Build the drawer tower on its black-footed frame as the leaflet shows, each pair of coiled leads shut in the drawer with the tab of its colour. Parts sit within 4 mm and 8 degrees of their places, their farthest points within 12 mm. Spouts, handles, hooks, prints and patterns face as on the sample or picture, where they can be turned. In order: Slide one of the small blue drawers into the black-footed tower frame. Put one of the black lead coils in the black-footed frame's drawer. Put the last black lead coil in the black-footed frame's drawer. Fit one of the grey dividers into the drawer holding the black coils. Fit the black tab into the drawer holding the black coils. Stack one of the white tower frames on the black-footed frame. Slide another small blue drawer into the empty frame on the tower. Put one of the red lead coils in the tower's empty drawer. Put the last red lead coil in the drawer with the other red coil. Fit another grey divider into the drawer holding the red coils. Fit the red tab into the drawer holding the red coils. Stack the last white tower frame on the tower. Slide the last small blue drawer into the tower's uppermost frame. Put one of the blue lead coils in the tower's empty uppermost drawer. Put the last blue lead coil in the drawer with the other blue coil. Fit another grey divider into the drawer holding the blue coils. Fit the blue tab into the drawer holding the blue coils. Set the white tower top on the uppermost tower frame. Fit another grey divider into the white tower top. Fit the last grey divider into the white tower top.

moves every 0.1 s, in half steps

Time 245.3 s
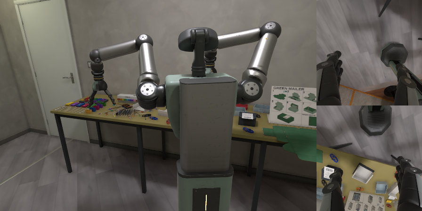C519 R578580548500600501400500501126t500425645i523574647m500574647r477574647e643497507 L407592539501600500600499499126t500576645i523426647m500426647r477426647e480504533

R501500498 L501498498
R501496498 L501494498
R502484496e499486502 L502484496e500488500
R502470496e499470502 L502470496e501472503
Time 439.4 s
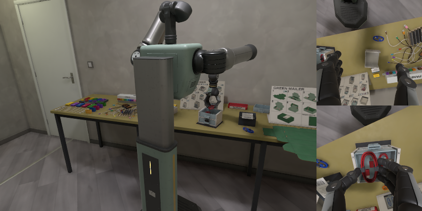C519 R600625600501600500422501563040t500472645i523528647m500529647r477526646e631524540 L503582634500600500420500560126t500576645i523426647m500426647r477426647e515457577

R512522513505498504500
R516534519506498507500
R519544523506496507500
R512546513
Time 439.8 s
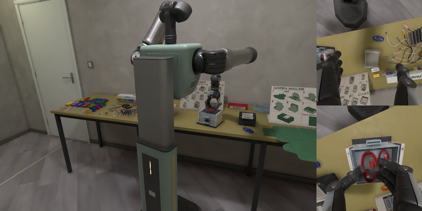C519 R603632604497600504421495561040t500472645i523528647m500529647r477526646e632529540 L503582634500600500420500560126t500576645i523426647m500426647r477426647e515457577

R503540503
R498530499502500501500
R497520497
R499508497
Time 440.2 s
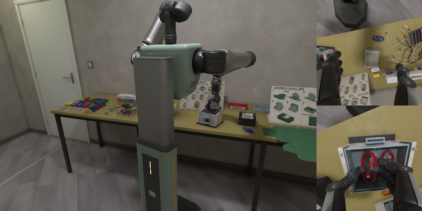C519 R604639605496600504421494561040t500472645i523528647m500529647r477526646e631534540 L503582634500600500420500560126t500576645i523426647m500426647r477426647e515457577

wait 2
Rt500507498i500496499m500495499r500497499
Rt500499500i500499500m500499500r500499500
Ri500501500m500501500r500501500
hold
Rt500499500i500501500m500501500r500501500
Ri500501500m500501500r500501500
Rt500497500i500503500m500503500r500503500
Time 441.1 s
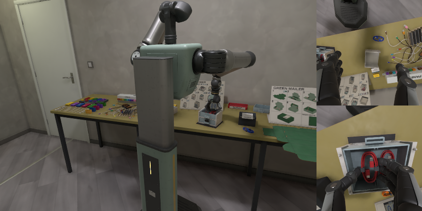C519 R604640605496600504421494561044t500470645i523530647m500532647r477529647e631534540 L503582634500600500420500560126t500576645i523426647m500426647r477426647e515457577

Rt500496500
Rt500495500
Ri500500499m500499500
R498496499t500495500i500499500
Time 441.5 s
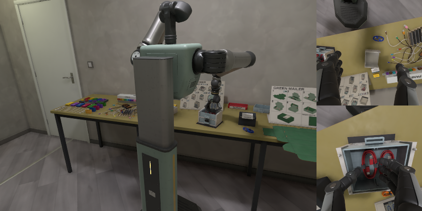C519 R603640605496600504421494561046t500470644i523532647m500534647r477531647e631534540 L503582634500600500420500560126t500576645i523426647m500426647r477426647e515457577

R491490505500502500500t500495500
R483486510501502503500t500495500
R475488514503502503500t500498500m500499500
R476494512503502503500t500501501
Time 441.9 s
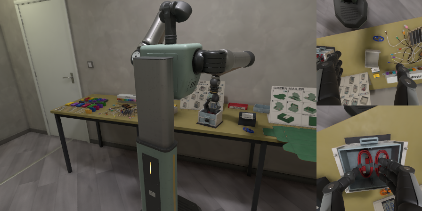C519 R601638607495600505422493562050t500465644i523532647m500532647r477531647e630534542 L503582634500600500420500560126t500576645i523426647m500426647r477426647e515457577

R478496511505500504500r500501500
R486498507
Rt500501500
hold
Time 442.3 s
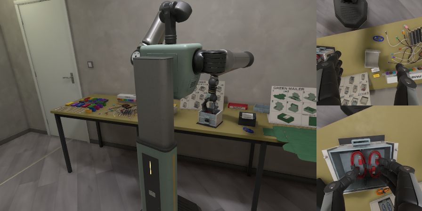C519 R598637609493599507422490561048t500467645i523531647m500532647r477532647e629535542 L503582634500600500420500560126t500576645i523426647m500426647r477426647e515457577

hold
R497504497
R497510497
R497510497
R499504497
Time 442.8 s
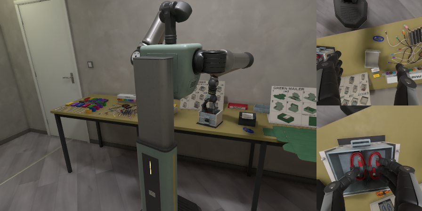C519 R597639609493599507422490561047t500467645i523531647m500532647r477532647e629536543 L503582634500600500420500560126t500576645i523426647m500426647r477426647e515457577

R505502493e501496498
R511500489
R513500488t500499500
R513500490501498503500
